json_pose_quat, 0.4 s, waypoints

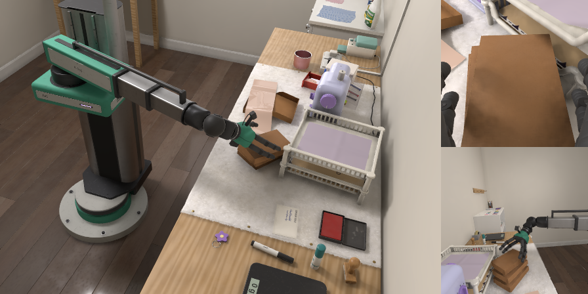R 134 844 105, -60 59 -54, 70 71 0, 126, tips 18 -74 147, 18 74 147, -18 74 147, -18 -74 147. Camera 1248 977 1007, -74 -19 -65, -30 95 5
{"arm": {"position": [0.134, 0.844, 0.105], "rotation": [0.445, -0.333, -0.811, -0.181], "gripper": 0.126, "thumb": [0.018, -0.074, 0.147], "index": [0.018, 0.074, 0.147], "middle": [-0.018, 0.074, 0.147], "ring": [-0.018, -0.074, 0.147]}}

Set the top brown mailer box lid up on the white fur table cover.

{"arm": {"position": [0.119, 0.858, 0.096], "rotation": [0.429, -0.335, -0.820, -0.175]}}
